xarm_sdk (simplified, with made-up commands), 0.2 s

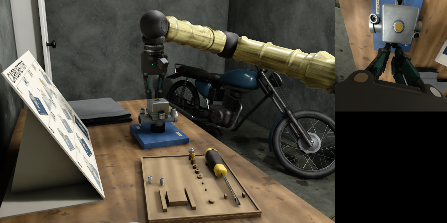R 717 -283 928, 1 0 -100, 100 8 1, 13. Camera 746 655 1164, -8 -96 -28, -100 8 1
arm.set_servo_cartesian([717.5, -283.3, 927.6, 179.5, 0.2, 94.6])
arm.set_gripper_position(101)

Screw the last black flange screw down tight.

arm.set_servo_cartesian([727.0, -280.4, 927.2, 179.5, 0.1, 119.6])
arm.set_gripper_position(175)
